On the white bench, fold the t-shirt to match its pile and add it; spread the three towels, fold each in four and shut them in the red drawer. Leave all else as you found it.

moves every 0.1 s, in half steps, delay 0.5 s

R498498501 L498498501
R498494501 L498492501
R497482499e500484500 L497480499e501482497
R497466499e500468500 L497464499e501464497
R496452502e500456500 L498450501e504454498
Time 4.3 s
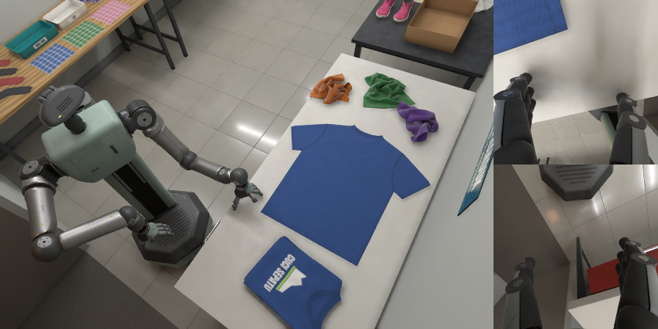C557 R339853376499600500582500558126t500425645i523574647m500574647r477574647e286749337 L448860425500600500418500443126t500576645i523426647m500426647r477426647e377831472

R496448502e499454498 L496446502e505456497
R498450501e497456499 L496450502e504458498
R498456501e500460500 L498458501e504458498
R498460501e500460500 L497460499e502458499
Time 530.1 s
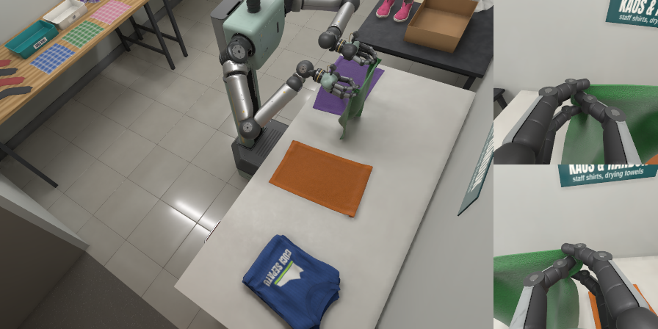C557 R578762490583518447446500416002t500491642i523489641m500511649r477493641e462796485 L608762536582518446445500416001t500507643i523511641m500489648r477507641e597765648

R533538477505502508500 L539538487505498508500
R531538475507502507500 L538536485504498507500
R531536475507502507500e526508521 L537536483504498507500
R531536475505502508500e527502516 L537534483505498508500
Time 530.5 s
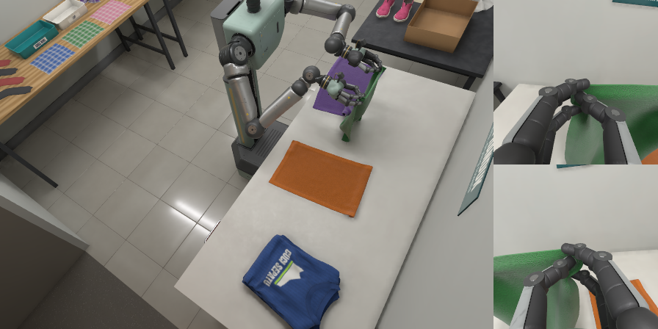C557 R584769486581525447446500416002t500491642i523489641m500511649r477493642e467807496 L614769533581525447445500416001t500507643i523511641m500489648r477507641e592780646

R531536475505502508500 L537536483507498507500
R530536476505502508500m500481491 L536536486506500506500
R529532479504502507500 L535532487504500507500
R529532479504502507500 L535532487505498508500
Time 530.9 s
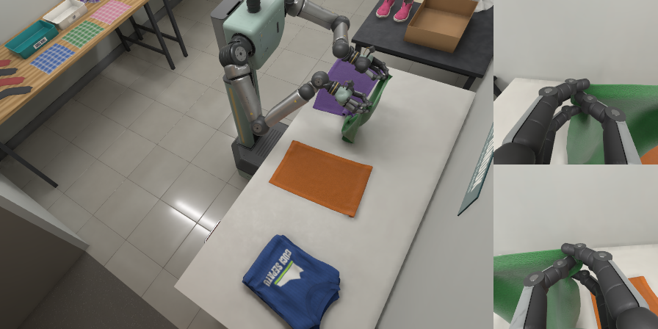C557 R592778482580532449446501416002t500491642i523489641m500511649r477493642e473810502 L622778528579532448445500416001t500507643i523511641m500489648r477507641e586790642

R528530477505502508500 L535530487504498507500
R527530475505500508500 L533532488504498507500
R526528478504500507500 L531530489504500507500
R523526480503502505500 L530526490504500507500
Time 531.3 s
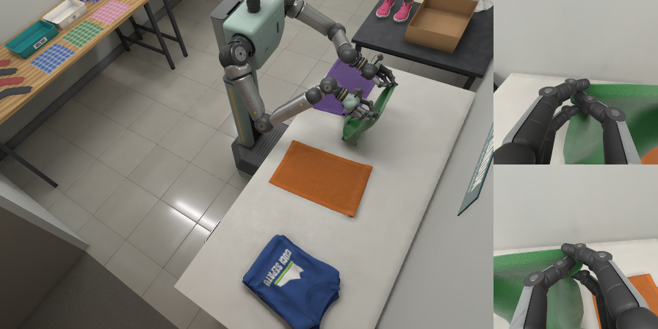C557 R600787477577539450445500416002t500491642i523489641m500511649r477493642e478811506 L630787524577540450445500416001t500507643i523511641m500489648r477506641e581797637

R521524481503502505500 L530524490503498505500
R521524481503502505500 L527522490503498505500
R520520483503502505500 L526520493503498505500
R510510489 L515512497
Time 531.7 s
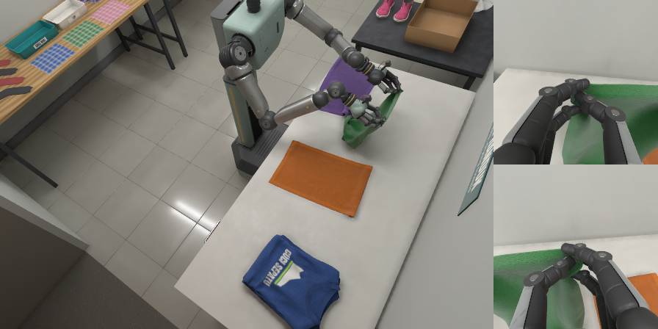C557 R606794474575545451445500416002t500491642i523489641m500511649r477493642e484811509 L636794520575545451445500416001t500507643i523511641m500489648r477506641e577799632

R501502494
hold
hold
hold
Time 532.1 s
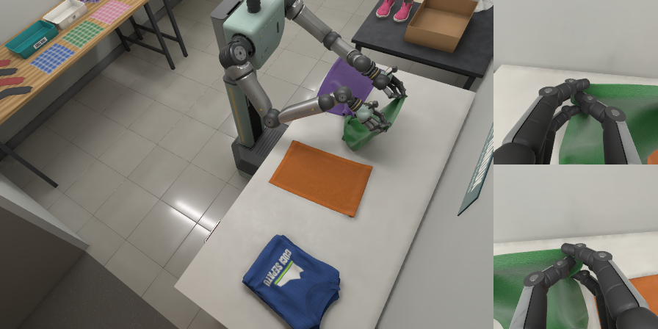C557 R612799471573549452445500416002t500491642i523489641m500511649r477493642e488809510 L642799517573549452445500416001t500507643i523511641m500489648r477506641e575800627

hold
hold
L503498505
hold
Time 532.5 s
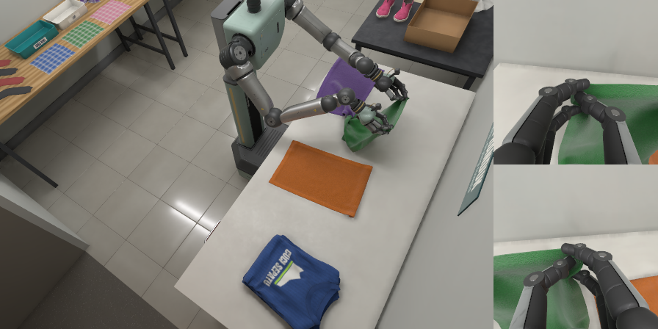C557 R613800470573549452445500416002t500492642i523489641m500511649r477493642e489809510 L643800517573550453446500416001t500507643i523511641m500489648r477506641e575799627

hold
R496498498
R494498499 L501498509 B501500500
R491500501 L499498510 B503499500
R491500504 L499498513e504498507 B505499500
R491500504 L497498514e505498508 B506499500
R489498505 L494498516 B507498500
R485498510e493502497 L491498520 B508498499
R483498511e492502495 L489498519 B509498499
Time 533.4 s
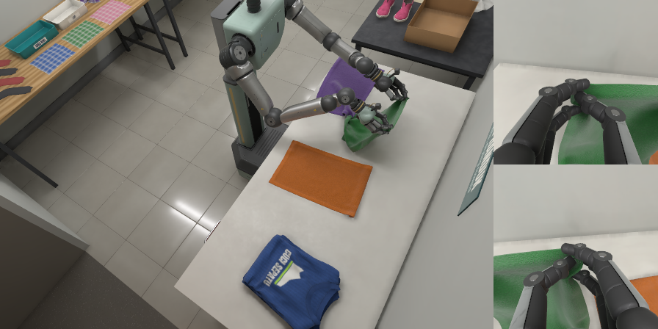C557 R613800470573549452445500416002t500492642i523489641m500511649r477493642e489809510 L642800517573550453445500416001t500507643i523511641m500489648r477506641e576800627

R480498510e492504498 L487498520 B510497499
R480498513e491506501 L487500525 B511497500
R480500513e490506499 L487500525 B512497500
R479498516e489506498 L486498526 B513497500
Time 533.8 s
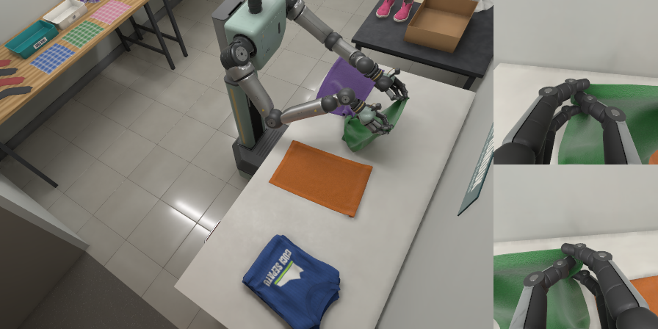C557 R613800470573549452445500416002t500492642i523489641m500511649r477493642e489810507 L643800517573550453445500416001t500507643i523511641m500489648r477506641e578800627

R479498519e487504499 L484498527 B514497499
R476498518e487504499 L482498528 B515497499
R474498519e486506497 L481498529 B515496499
R476498518e486506497 L484500530 B515496499
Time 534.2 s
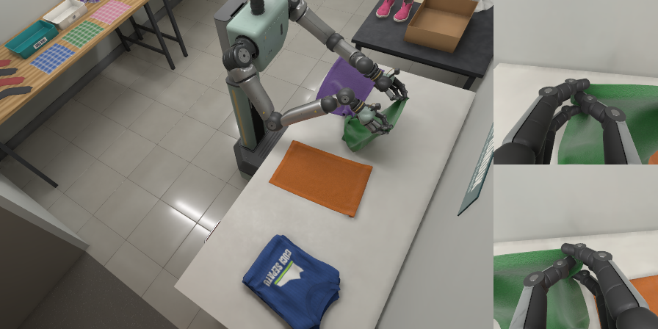C557 R612800470573549452445500417002t500491642i523489641m500511649r477493642e489812504 L643800517573550452445500416001t500507643i523511641m500489648r477506641e581802627

R475498521e485504495 L482498531 B516496499
R474498522e484502494 L479498530 B516496500
R475500521501500502500e484502494 L482500531 B516496500
R475498521 L480498532 B517496499
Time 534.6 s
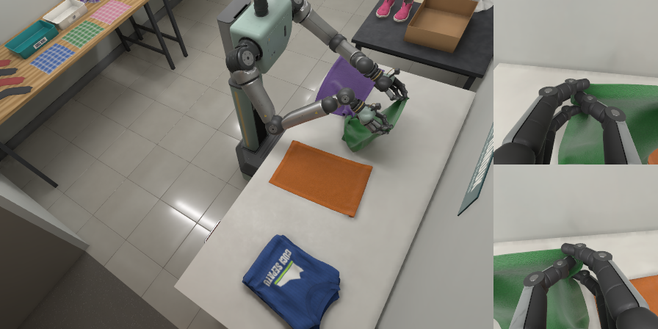C557 R612800470572549452445500417002t500492642i523489641m500511649r477493642e490813499 L643800516572550452445500416001t500507643i523511641m500489648r477506641e585804627

R474498519 L479500530 B516496499
R474498519500502500500 L481500529 B516496499
R475498521 L481498529 B515496499
R477498520 L481498529 B515496499
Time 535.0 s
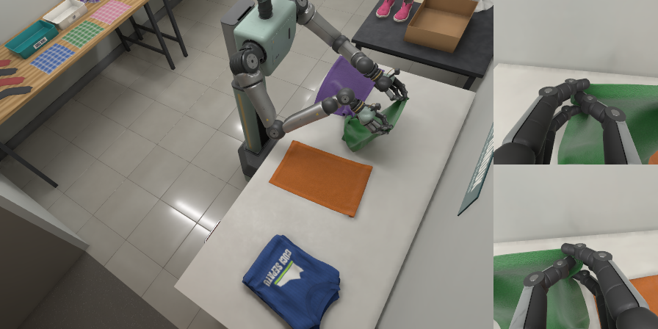C557 R612800470573550452445500416002t500491642i523489641m500511649r477493642e491814492 L643800516572550452445500416001t500507643i523511641m500489648r477506641e590806627

R476498518 L481498529 B515496500
R478496517 L484498527 B514497500
R480498518 L486500526 B513497499
R481498515 L486498526 B513497499
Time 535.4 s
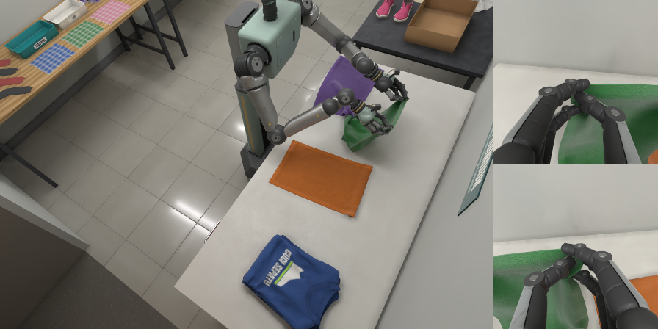C557 R612800470572550452445500417002t500491642i523489641m500511649r477493642e491814485 L643800516572550452445500417001t500507643i523511641m500489648r477506641e594807627

R480498513 L485498524 B512497500
R482498512 L487498520 B511497500
R485498510 L490500518 B509498499
R485498510 L490498518 B508498499
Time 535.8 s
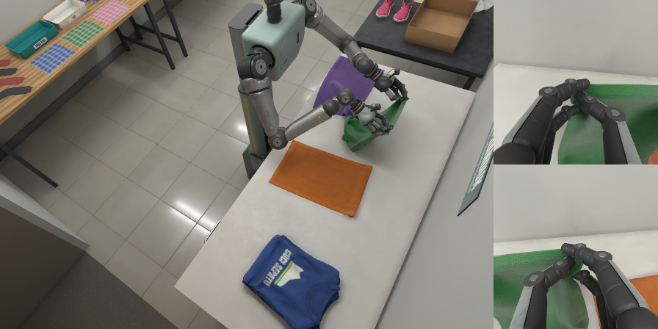C557 R612800469572550452445500417002t500491642i523489641m500511649r477493642e493812477 L643800516572550452445500417001t500507643i523511641m500489648r477506641e599807627

R488496508 L492498517 B507498500
R489496505 L494498516 B506498500
R491498504 L496498512 B505499500
L499498510 B504499500
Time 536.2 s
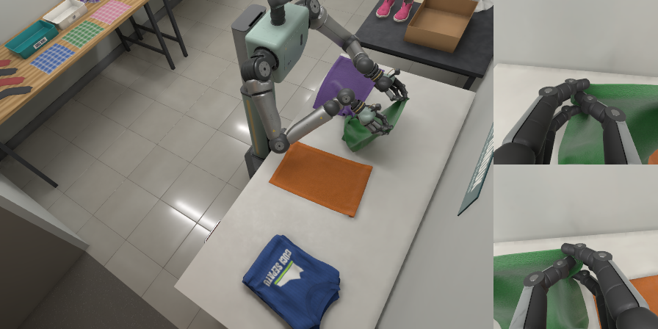C557 R612800469572550452445500417002t500491642i523489640m500511649r477493642e494810470 L643800515572550452445500417001t500507643i523511641m500489648r477506641e603807627

R494498499 L500498507
hold
hold
L502498506
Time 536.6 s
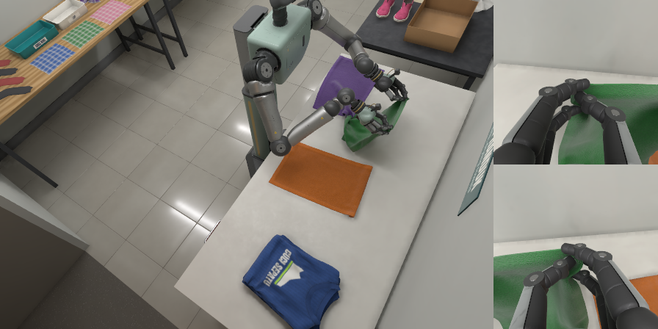C557 R612800469572550452445500417002t500491642i523489640m500511649r477493642e495809466 L642800515572550452444500417001t500507643i523511641m500489648r477506641e605806627

hold
hold
R498498501500500500500 L498498501500500500500
hold
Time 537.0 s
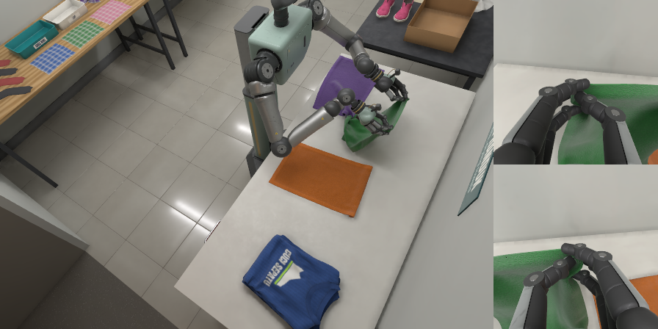C557 R612800469572550452445500417002t500491642i523489640m500511649r477493642e495808465 L643800515572550452445500417001t500507643i523511641m500489648r477506641e605806627

L499498503
hold
hold
R504506495 L506504498
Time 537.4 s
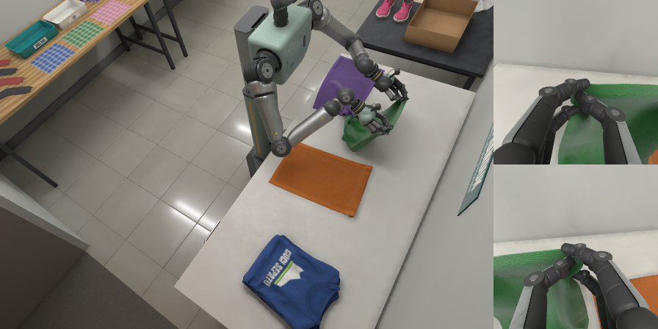C557 R612800469572550452445500417002t500491642i523489640m500511649r477493642e495809465 L643800516572550452444500417001t500507643i523511641m500489648r477506641e605806627

R511514491501502502500 L514514496501500502500
R518522488502502503500 L521520491502500503500
R522526486502500503500 L522524490502498503500
R523528485502500503500 L527526490502498503500
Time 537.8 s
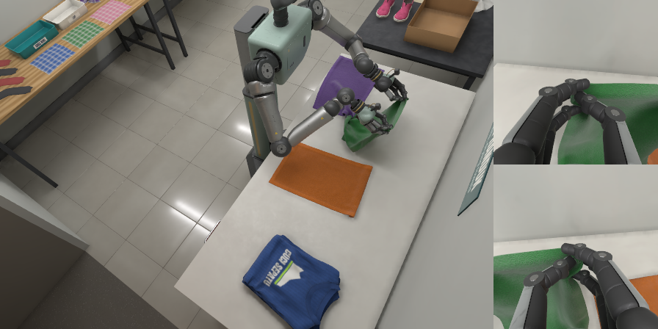C557 R612800470573550453445500416001t500492642i523489641m500511649r477494642e495809465 L642800516572550451444500417000t500507643i523511641m500488648r477506642e605806627

R525530483502500503500 L527530490
R528532484502500503500 L528532488502500503500
R528532484502500503500 L530532487504498502500
R528534481503502505500 L532534486505498504500
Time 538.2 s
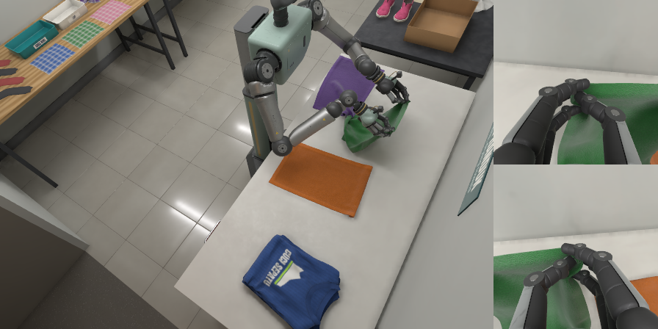C557 R616805468572552453445500416001t500492642i523489641m500511649r477494642e497811469 L646805514571552452444500417000t500507643i523511641m500488648r477506642e602809625

R532536479503502505500 L533534485503500505500
R534540480503500505500 L535538484503500505500
R534540480502500503500 L537540483503498505500
R534540480502500503500e527496511 L538538482502498503500e501496473
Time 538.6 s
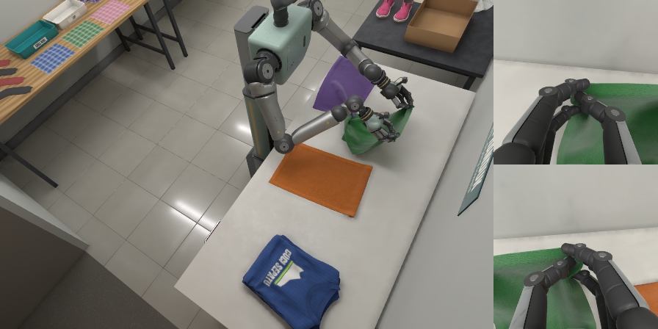C557 R623813465570555455446500416001t500492642i523489641m500511649r477494642e500815474 L653813510570555454445500417000t500506643i523511641m500488648r477506642e599812622

R535540477503500505500 L538540482503500505500e503494472
R537542476503500505500 L537542480503500505500m500520492e500496467
R536544478503500505500 L537540480503498505500e500496464
R535542477504500507500 L538542482503498505500e501492461
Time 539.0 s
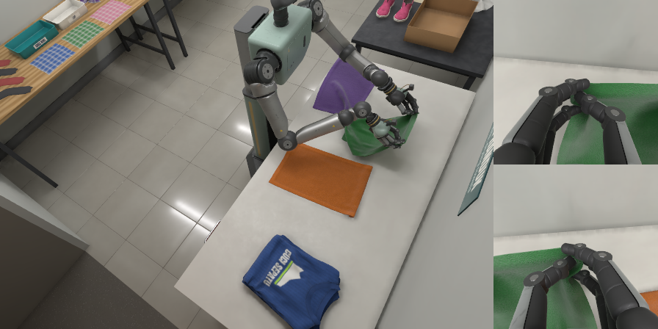C557 R629820461568558456446500416001t500492642i523489641m500511649r477494642e505816479 L659820507568558455445500416000t500506643i523511641m500488648r477506642e597814616

R535540477504500507500 L538542482503500505500e502490460
R537542476504502507500 L539542479504500507500r500502499e505486456
R537542476503502505500 L540540481504500507500
R535540477503500505500 L537538480503500505500
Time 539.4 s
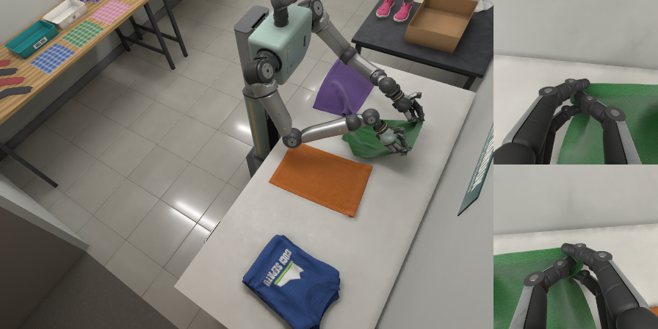C557 R638830456566562457446500416001t500492642i523489641m500511649r477494642e511815482 L667830502566562457445500416000t500506643i523511641m500488649r477506642e597813610

R533538478504500507500 L536538481503500505500
R530534480503500505500 L535534484503500505500
R527532482502500503500 L531530485
R527530482 L529528486
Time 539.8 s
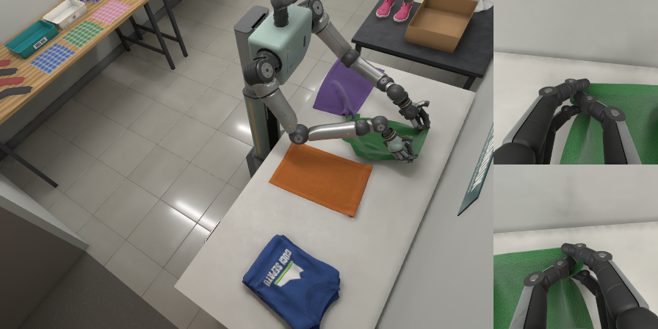C557 R646839452563566459445500416001t500492642i523489641m500511649r477494642e519812484 L676839497563566459445500416000t500506643i523511641m500488649r477506642e597811602

R527526482 L528524488
R522524486 L526522488
R520522487 L524520489
R520520487 L522518490
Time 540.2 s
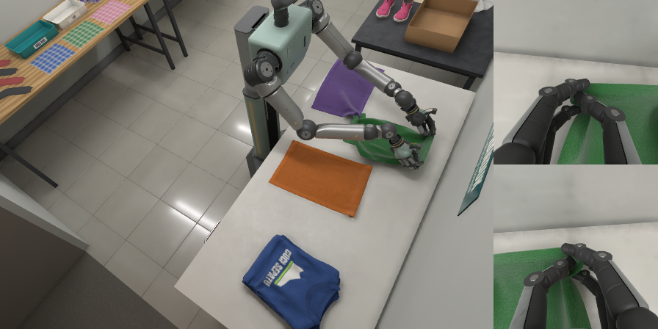C557 R654848447561569461446500416001t500492642i523489641m500511649r477494642e528807486 L684848493560569460445500416000t500506642i523511641m500488649r477506642e599806593

R517516489 L519516492
R510508493 L513510494
R501502497
hold
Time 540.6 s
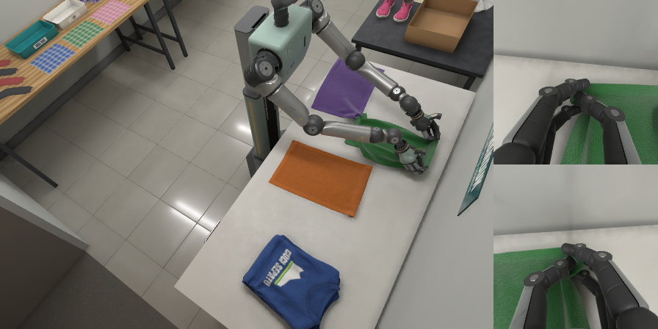C557 R659853444561569461446500416001t500492642i523489641m500511649r477494642e536800488 L689853490560569460445500416000t500506642i523511641m500488649r477506642e600801586

hold
hold
Rt500515492r500498499 L498498504
R494498499t500506496i500511503m500491494r500508502
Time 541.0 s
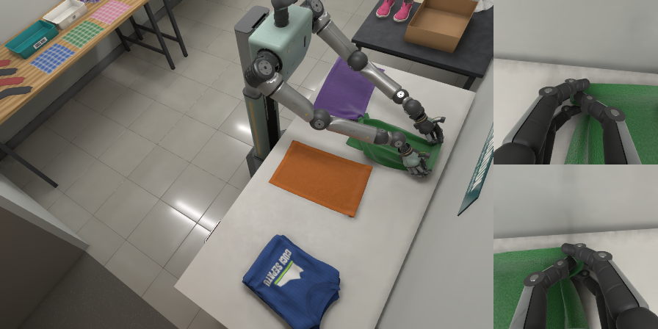C557 R662856442561569461446500416001t500492642i523489641m500511649r477494642e541795490 L692856488560569460445500416000t500506642i523511641m500488649r477506642e600797581

R494498499t500488502i500530507m500508498r500524505
R494500499t500475503i500542506m500519498r500537505
R493498497t500472503i500536503r500533503
R494498499t500477502i500524500m500518499 Lt500483490
R494498499t500489501i500511500m500509500
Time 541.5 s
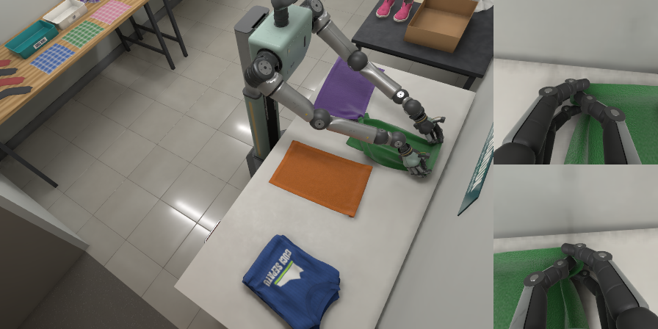C557 R662856442561569461446500416003t500492641i523492641m500512648r477496642e541795490 L692856488560569460445500416000t500506643i523511641m500488649r477506642e600797581

R493496497t500497500i500504500m500504500
R491496497
R491496497501500502500
R491496497i500499500
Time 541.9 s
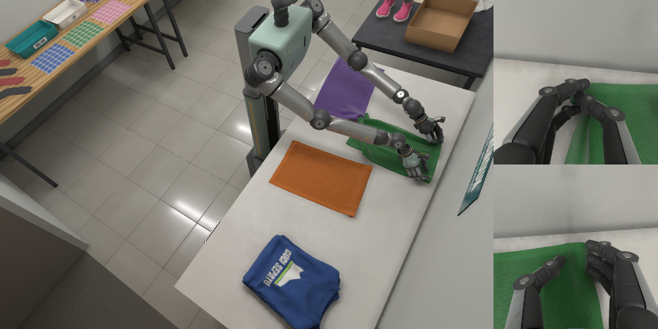C557 R661857441560569461445500416043t500468645i523530646m500529647r477530647e541795490 L692856488560569460445500416000t500506642i523511641m500488649r477506642e600797581

R491494494
R487492492
R483484489
R482482491
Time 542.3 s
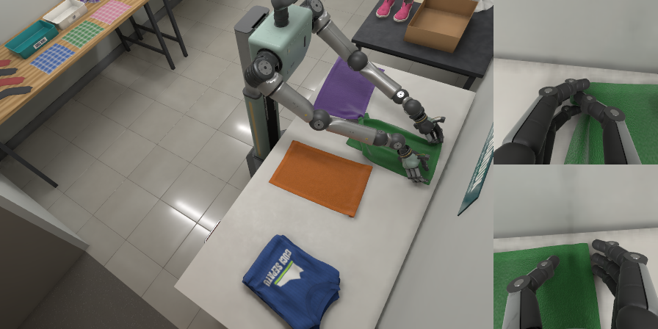C557 R660857440560570461445500416051t500465645i523534647m500533647r477533647e541795489 L692856488560569460445500416000t500506642i523511641m500488649r477506642e600797581

R481478493499502498500e485508484
R479470497499502496500
R475462502498500494500
R469452508498500494500
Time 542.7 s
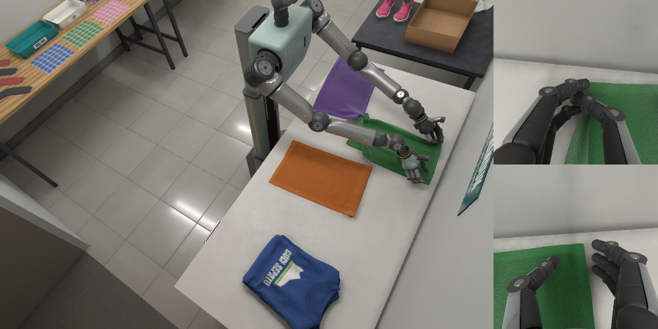C557 R659855438560570461445500416050t500465645i523533647m500533647r477533647e538797487 L692856488560569460445500416000t500506642i523511641m500488649r477506642e600797581

R464446514498500494500
R462450518498500494500
R461456521498500494500
R460464527501500497500
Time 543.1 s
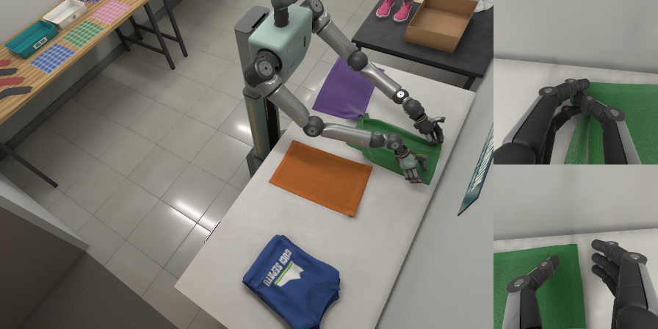C557 R655849437561568460445501417050t500465645i523533647m500533647r477533647e531802484 L692856488560569460445500416000t500506642i523511641m500488649r477506642e600797581

R456470532503500501500e469520501
R453476538505500504500e472520504
R449478543505500504500
R447478550505500504500
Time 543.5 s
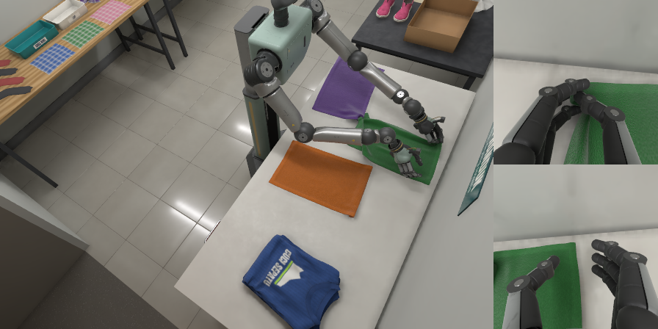C557 R646838442565565459445502416050t500465645i523533647m500533647r477533647e521810482 L692856488560569460445500416000t500506642i523511641m500488649r477506642e600797581

R447480550503500505500
R447484554503500505500
R448488556505500504500
R448490556505500504500
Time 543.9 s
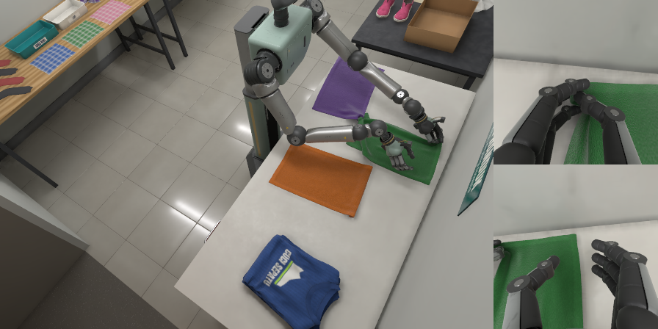C557 R635833450563567462445504416050t500465645i523533647m500533647r477533647e513815484 L692856488560569460445500416000t500506642i523511641m500488649r477506642e600797581

R452494554505500504500
R453498553508498504500
R458504552511498505500
R459510554512498507500
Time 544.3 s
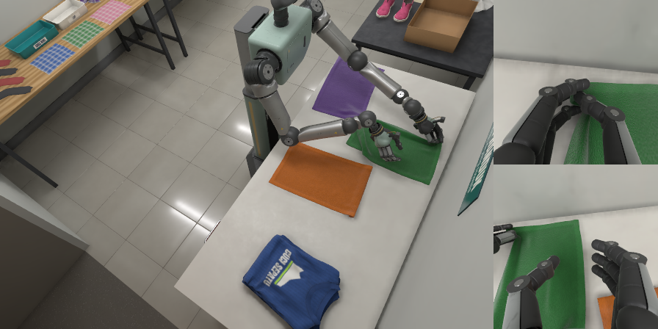C557 R625830461561570464445505417050t500465645i523533647m500533647r477533647e505821489 L692856488560569460445500416000t500506642i523511641m500488649r477506642e600797581

R463514553512498507500
R464520555512500507500
R465524556512500507500
R467528558513498506500
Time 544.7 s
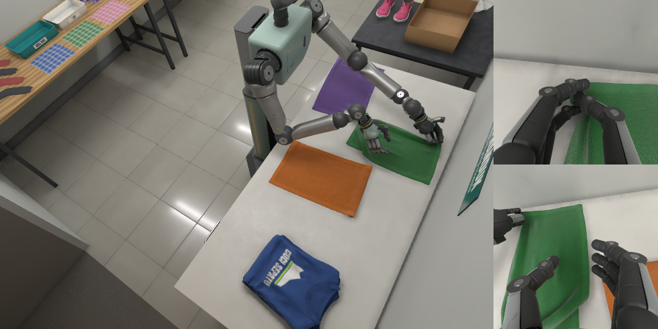C557 R614831474559575469446509416050t500465645i523533647m500533647r477533647e499826496 L692856488560569460445500416000t500506642i523511641m500488649r477506642e600797581

R468530557512498504500
R471534558511498505500
R473536557511500505500
R474536555511500505500
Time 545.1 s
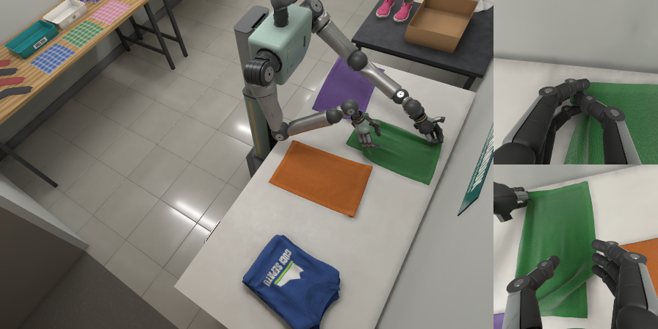C557 R607836486556580477446514417050t500465645i523533647m500533647r477533647e495830505 L692856488560569460445500416000t500506642i523511641m500488649r477506642e600797581

R474536551511498505500
R485522532
R494508513
R498500501
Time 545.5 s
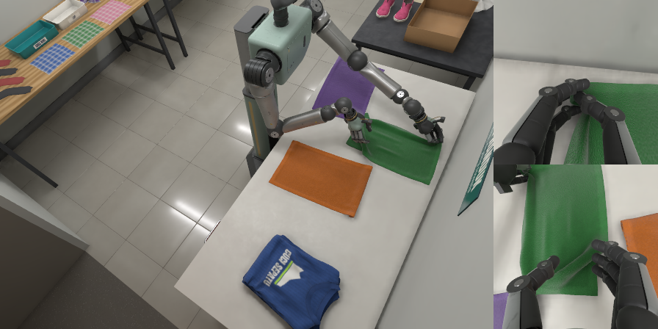C557 R601843498553583484446519418050t500465645i523533647m500533647r477533647e488832512 L692856488560569460445500416000t500506642i523511641m500488649r477506642e600797581

hold
hold
R498504501
R497510502
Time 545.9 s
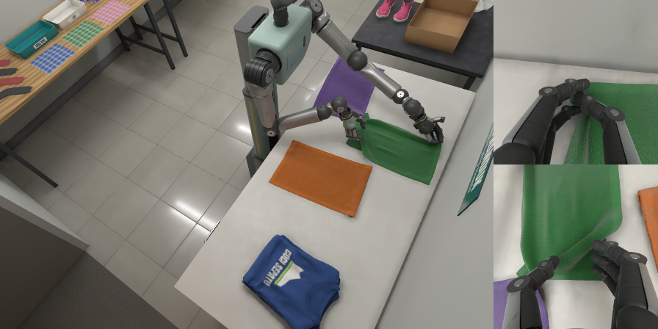C557 R598848504552585488446521418050t500465645i523533647m500533647r477533647e484832514 L692856488560569460445500416000t500506642i523511641m500488649r477506642e600797580

R496516501
R497518499
R497520499
R497520499
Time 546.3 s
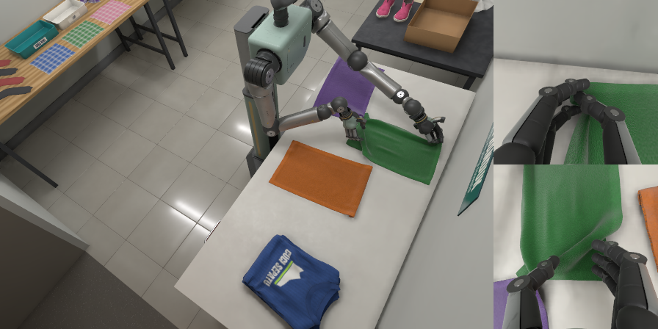C557 R598848504552585488446521418050t500465645i523533647m500533647r477533647e484832514 L692856488560569460445500416000t500506642i523511641m500488649r477506642e600797580

R497518499
R497512499
R498506501
hold
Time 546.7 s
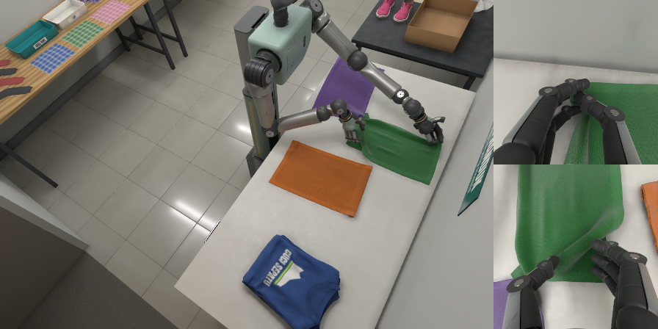C557 R598852504552585488446521418050t500465645i523533647m500533647r477533647e482833514 L692856488560569460445500416000t500506642i523511641m500488649r477506642e600797581

hold
hold
hold
hold
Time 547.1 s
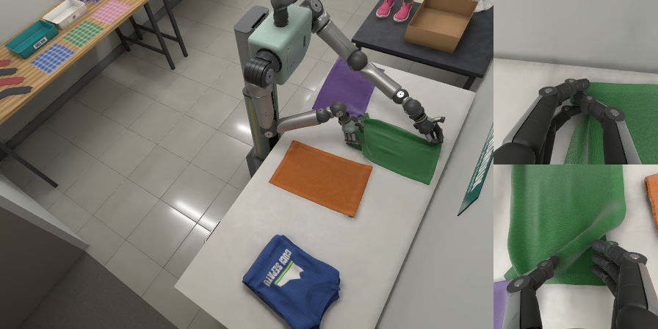C557 R597855503552585488446521418050t500465645i523533647m500533647r477533647e481833513 L692856488560569460445500416000t500506642i523511641m500488649r477506642e600797580

R498500501
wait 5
R494500499
R486500497
R481500496
R479502494
R481504493
R481504493
R479504494
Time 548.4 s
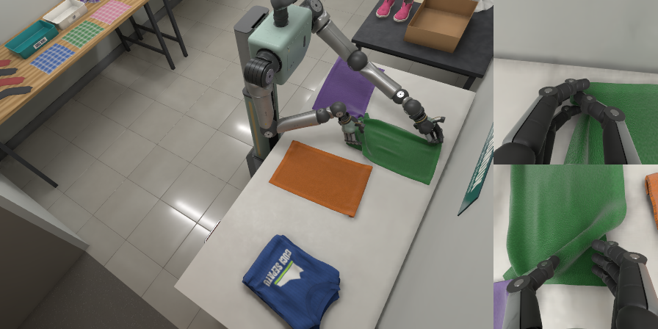C557 R596856503552585488446521418050t500465645i523533647m500533647r477533647e480833513 L692856488560569460445500416000t500506642i523511641m500488649r477506642e600797580

R479502494
R479504494
R481506493
R479506494
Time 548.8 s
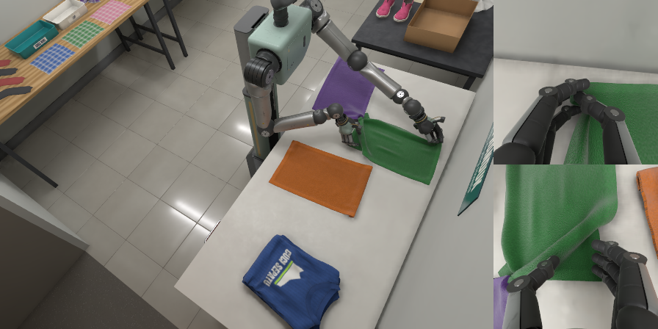C557 R593857502552585488446521418050t500465645i523533647m500533647r477533647e476833516 L692856488560569460445500416000t500506642i523511641m500488649r477506642e600797580

R479506494r500504501
R479506494r500506502
R477508494r500508502
R478508493r500509502
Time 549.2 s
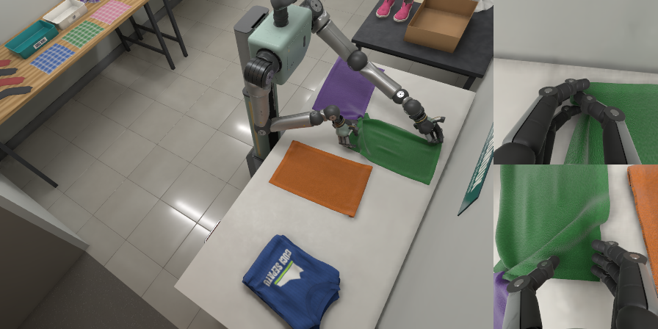C557 R589857500552585488446521418050t500465645i523533647m500533647r477531646e472833518 L692856488560569460445500416000t500506642i523511641m500488649r477506642e600797580

R477510494r500511502
R482510495r500512502
R489510498r500514503
Rr500515503
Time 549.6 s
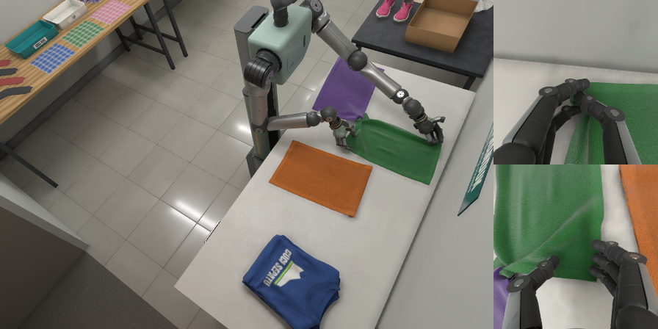C557 R585858499552585488447521418050t500465645i523533647m500533647r477527645e469833521 L692856488560569460445500416000t500506642i523511641m500488649r477506642e600797580

Rr500517503
Rr500518503
Rr500519503
Rr500520503
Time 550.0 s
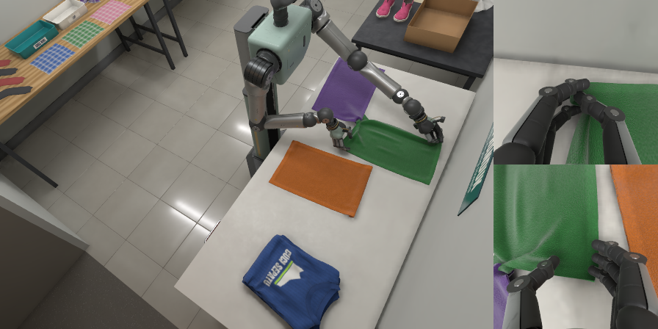C557 R582858498552585488447521418050t500465645i523533647m500533647r477527645e467833524 L692856488560569460445500416000t500506642i523511641m500488649r477506642e600797580

R497504499r500521503 L498498501t500490494i500493503m500513494r500495502
R497496499498500501500r500522503 L498500501t500509501i500477506m500496498r500483504
R499490498r500521502 L499500503t500525503i500465506m500484498r500470505
R501486497497500499500 L499500503t500527503i500463504m500485498r500465504
R503482498r500508499 L501500504t500526502i500474501m500482499r500471502
R505478497r500501499 L500498507500498500500t500514500i500485499m500489499r500479499
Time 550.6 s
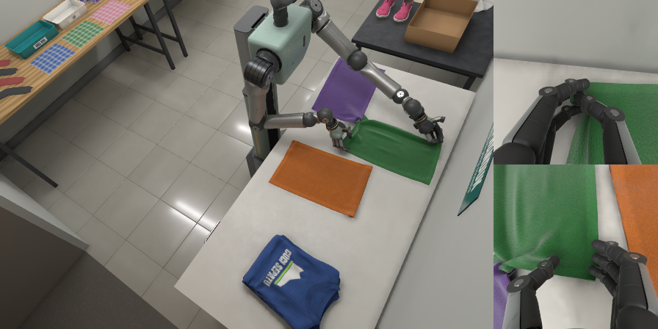C557 R582857498552585488446521418050t500465645i523533647m500533647r477528646e467833524 L692856488560569460445500416000t500506642i523511641m500488649r477506642e600797580

R507474496499500498500r500488499 L500498507m500494500r500493500
R508474494496500498500r500485499 L500498507t500502500i500497500r500499500
R510474493r500487499 L502498506r500502500
R511474491497502499500 L502498506503500501500r500502500
